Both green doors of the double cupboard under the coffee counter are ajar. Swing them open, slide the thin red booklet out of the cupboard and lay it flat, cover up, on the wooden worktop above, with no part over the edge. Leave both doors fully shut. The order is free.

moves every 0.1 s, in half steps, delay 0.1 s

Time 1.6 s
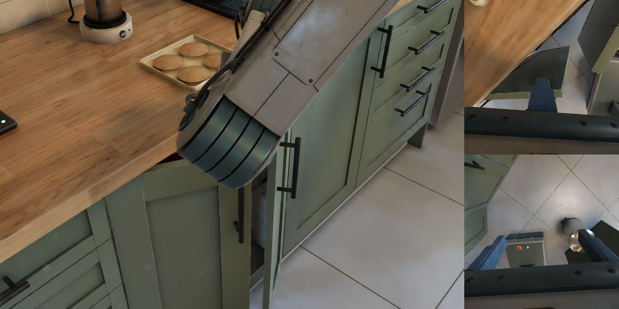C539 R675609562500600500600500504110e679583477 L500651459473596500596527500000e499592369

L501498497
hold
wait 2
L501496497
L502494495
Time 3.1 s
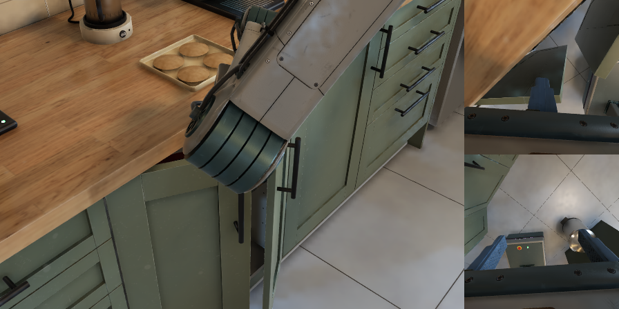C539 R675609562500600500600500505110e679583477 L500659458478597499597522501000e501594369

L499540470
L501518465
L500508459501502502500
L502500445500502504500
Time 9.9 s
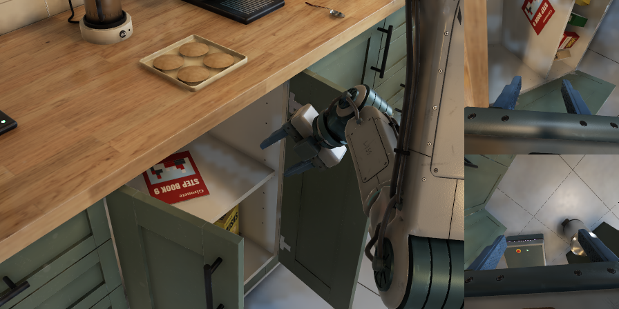C539 R675624562500600500600500504110e679597476 L520666447439572533563569466061e552615339

R501548497e501552502 L500550500e499556503
R502550499e501552502 L501550497e501556502
R502552499e501554502 L501552497e501556502
R502552499e501554502 L501552497e500556500
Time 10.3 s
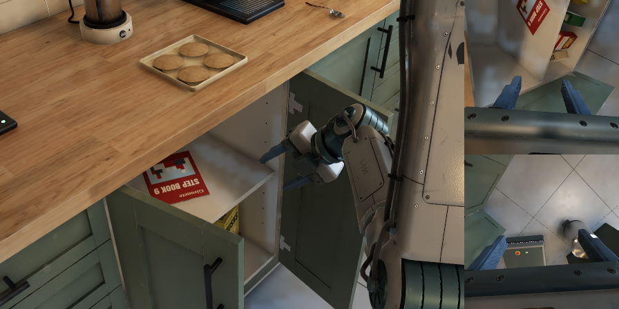C539 R675632562500600500600500505110e679606476 L520674447439572533563569466061e552624339

R499552498e500554500 L502554499e499556503
R499552498e500554500 L500554500e499556503
R499550498e500554500 L500552500e499556503
R501552497e501554502 L499550498e498556501
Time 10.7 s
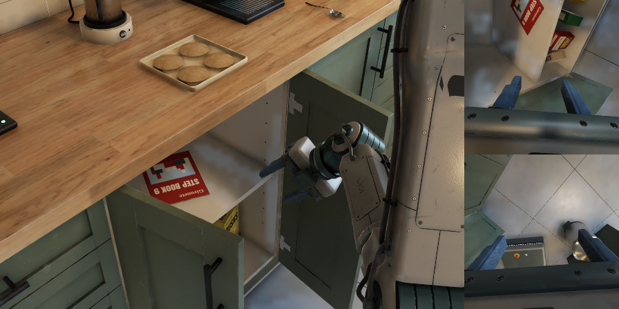C539 R676641562500600500600500504110e679615476 L520683447439572533563569466061e552633339

R501554497e500554500 L501552497e500556500
R501552497e500554500 L501552497e500556500
R501552497e500554500 L501554497e501556502
R501550497e501554502 L499552498e499556503
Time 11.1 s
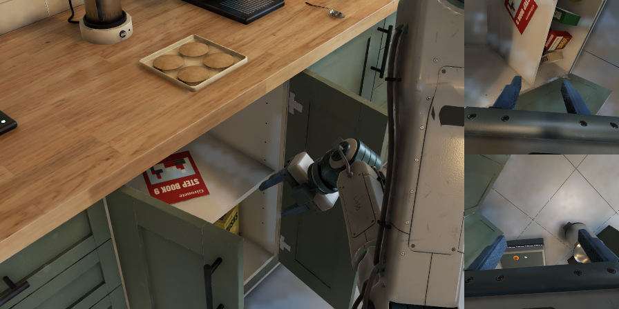C539 R675652562500600500600500505110e679624476 L520693447439572533563569466061e552643339

R499552498e501554502 L499554498e499556503
R499552498e501554502 L500552500e499556503
R499548498e501552502 L502548499e501556502
R502540499e500550504 L502540499e498554501
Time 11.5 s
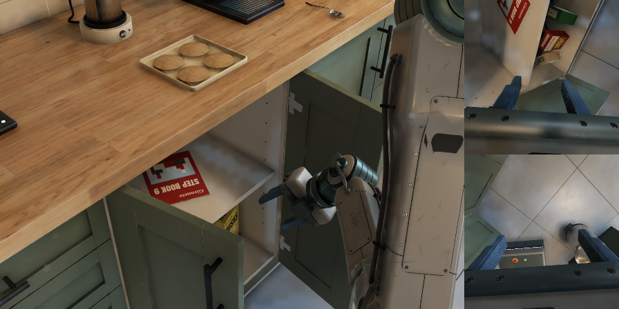C539 R675660562500600500600500504110e679633476 L520703447439572533563569466061e552652339

R502528499e500538504 L501528497e498544501
L499516498
R499504498 L499506498
hold
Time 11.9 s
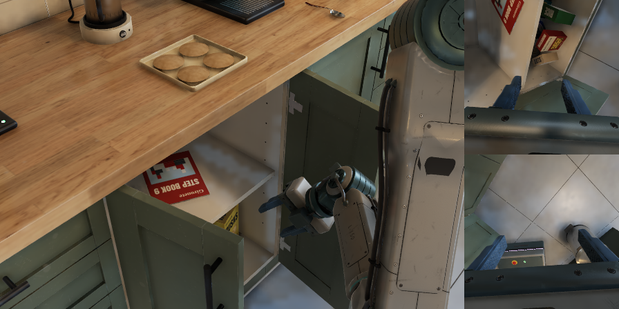C539 R676666562500600500600500505110e679640477 L520708447439572533563569466061e551659339

hold
hold
hold
hold
L487508521502502504500
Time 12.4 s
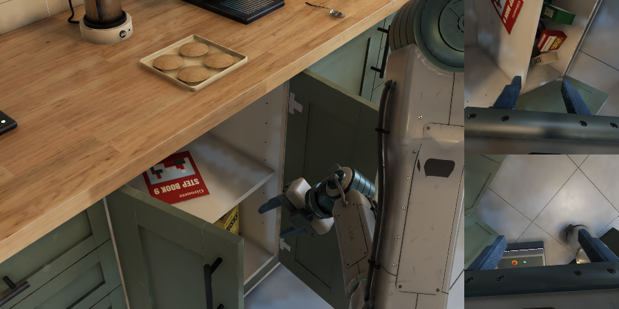C539 R675666562500600500600500504110e679640477 L520709447439572533563569466061e551659339

L472520544506504509500
L452532573508506514500
L442540591509508518500
L434544603512510519500
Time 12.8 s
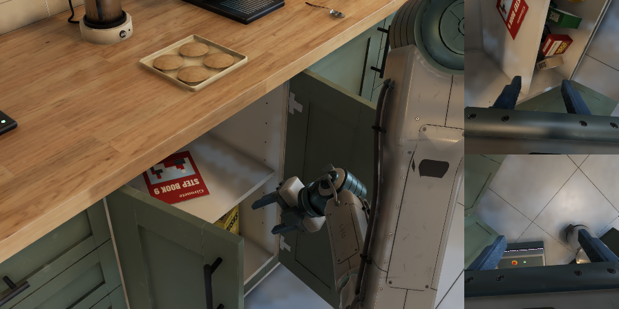C539 R675666562500600500600500505110e679640477 L515712455436568536559573467061e549662344

L431542606512510519500
R501498497 L429538607511508517500
L428532609510508515500
L426528610510506513500
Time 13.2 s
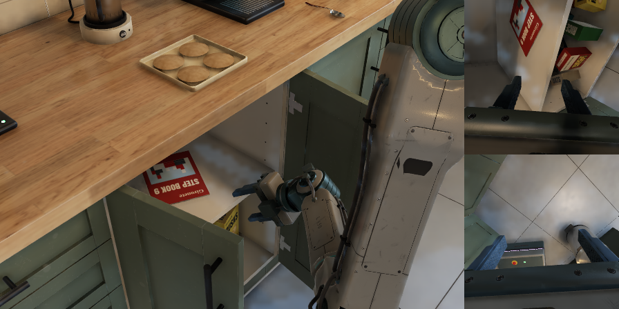C539 R675667562500600500600500505110e679640477 L503719473432558544549581469061e542667358

L423524609510506513500
L423522607507506512500
L423520607506506510500
L423518607506506510500
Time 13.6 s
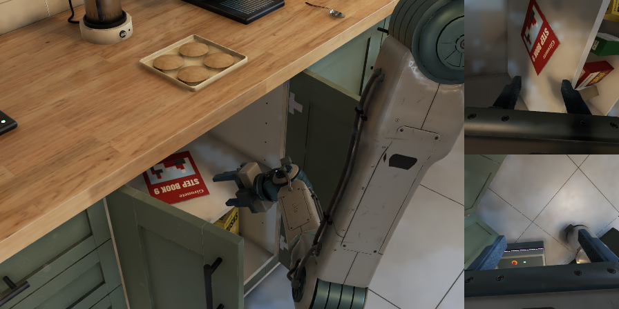C539 R675667562500600500600500505110e679640477 L491724491429551549542586471061e536671375

L422518605506504509500
L427520597506504509500
L430520587505504507500
L435522574504504505500
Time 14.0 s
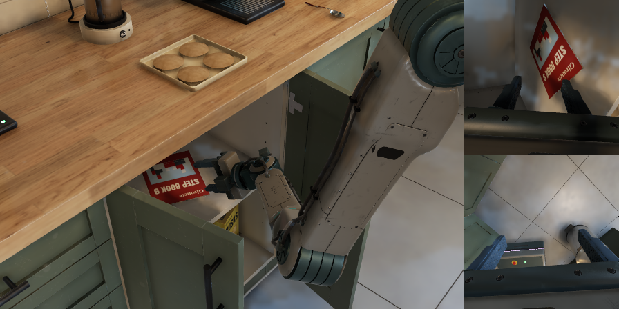C539 R675667562500600500600500504110e679640477 L479727507428546552537589473061e532671394

L438526566504502505500
L444528553503502503500
L451528544
L466520527
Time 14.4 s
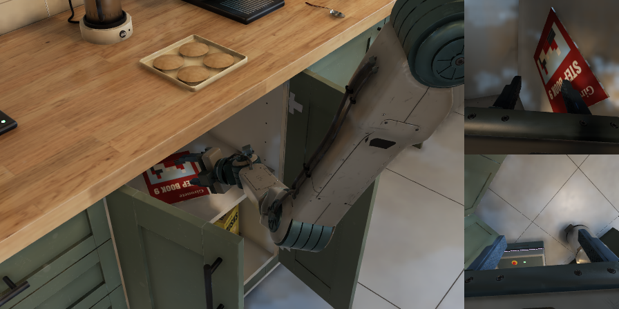C539 R675667562500600500600500505110e679640477 L468733520427542554534591475061e529669410

hold
hold
hold
hold
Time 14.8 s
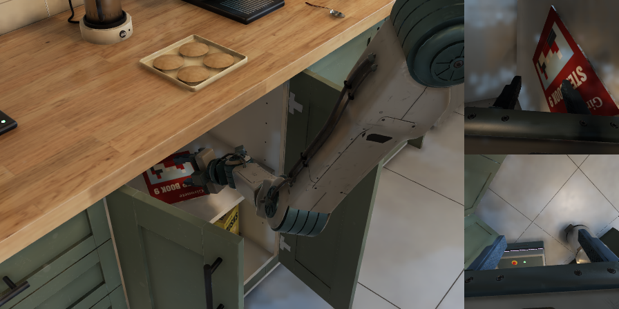C539 R675667562500600500600500505110e679640477 L464735522428542555534591475061e528667417

hold
hold
hold
L500496500
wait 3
L503498501501500502500
L503502501
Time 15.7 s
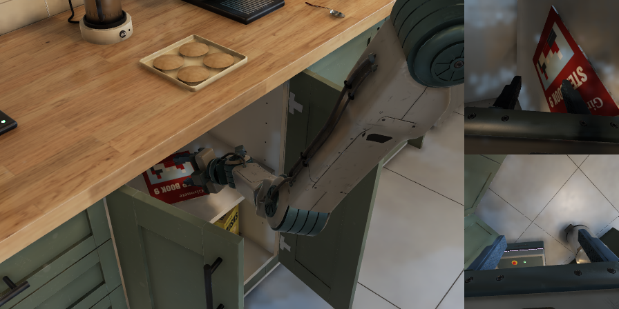C539 R675667562500600500600500505110e679640477 L464735522428542555534591475061e528667417

L504508500
L502514499
L501516497
L501516497
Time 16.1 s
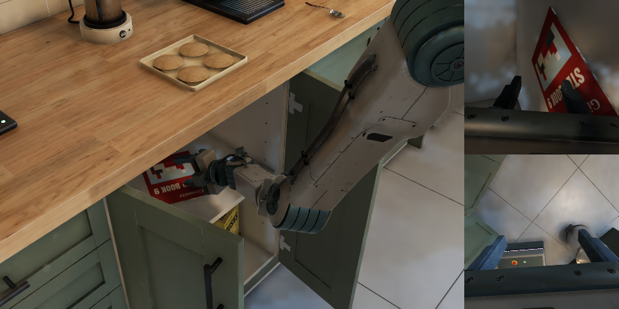C539 R675667562500600500600500505110e679640477 L464736523427542555533591475061e529667419

hold
L505514491
L518514475
L537514453
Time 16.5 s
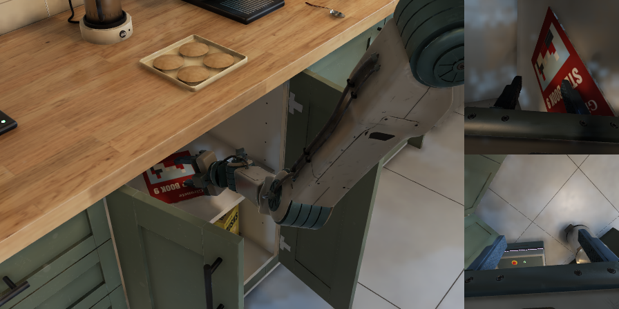C539 R676667562500600500600500505110e679640477 L464737523427540555532592476059e529666420

L557514429
L567514416
L570516411
L569516409
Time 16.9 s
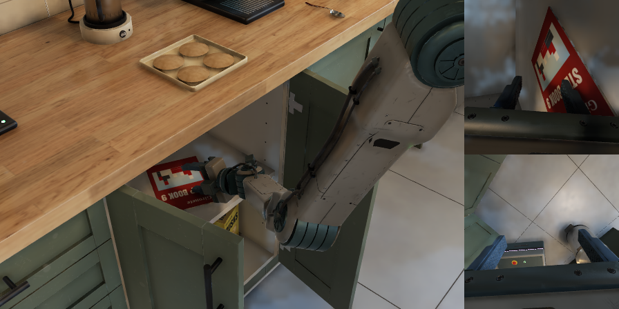C539 R676667562500600500600500504110e679640477 L472737515427540555532592476059e532670408

L564516418
L553516429
L534516451
L518516471
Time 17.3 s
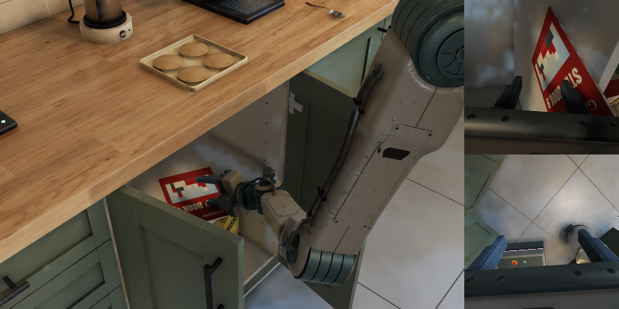C539 R676667562500600500600500504110e679640477 L482737503427539555532592476059e536672394

hold
hold
hold
hold
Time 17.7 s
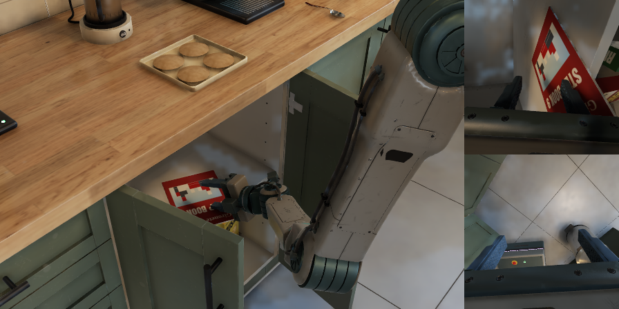C539 R676667562500600500600500505110e679640477 L483737500427539556531592476059e537672391

L504490490
L508470488497500497500
L529464475501498502500
L555470465508496510496
L582484447511494517500
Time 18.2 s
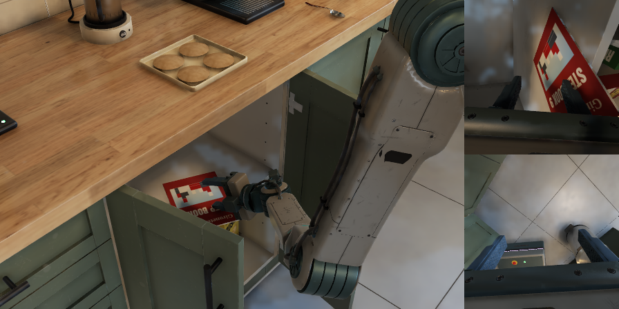C539 R675667562500600500600500505110e679640477 L485734499427540555532592476061e537672387

L594494440515494520492
L592504441516494524500
L585520444517492526488
L562542457517492526500
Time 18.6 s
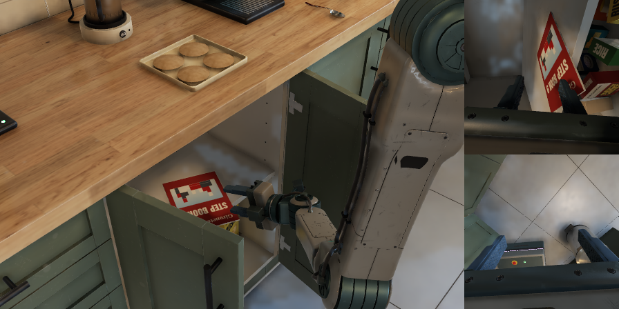C539 R675667562500600500600500504110e679640477 L498733490421529555523596483053e549674380

L540558475517492526493
L509562494516494524500
L484556513513496521496
L460536525510498515500
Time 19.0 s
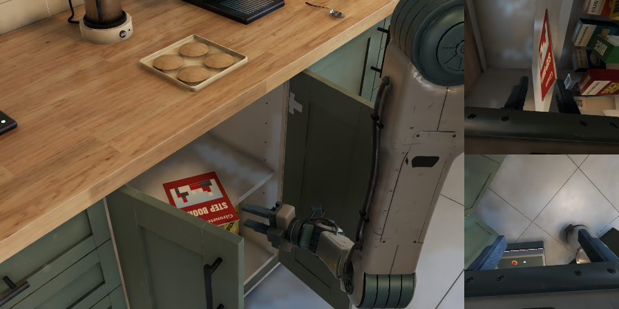C539 R675667562500600500600500504110e679640477 L506741484416512553510599493041e558675387

L446520531506498509496
L442508532504498505500
L446502531
L461500520501498502500
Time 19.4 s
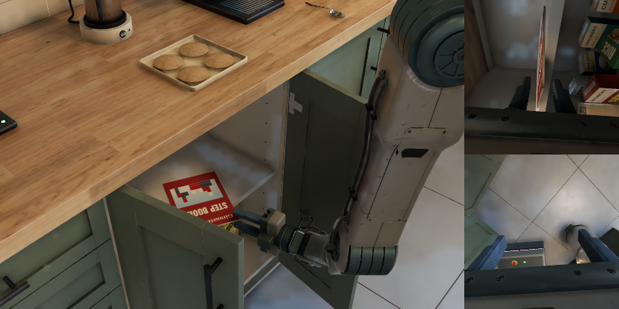C539 R675667562500600500600500505110e679640477 L499746489415503552502600498033e554675402

hold
hold
hold
hold
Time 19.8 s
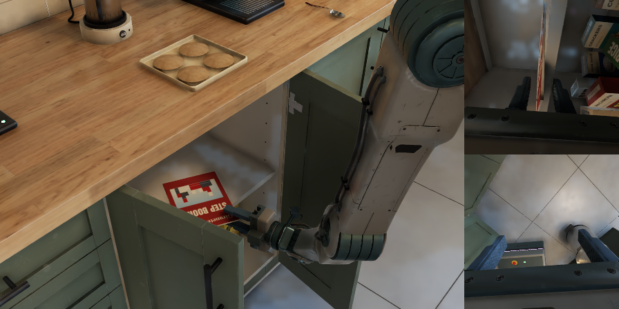C539 R675667562500600500600500505110e679640477 L494747492414502552502600499033e552674408

L500498500500500500467
hold
hold
hold
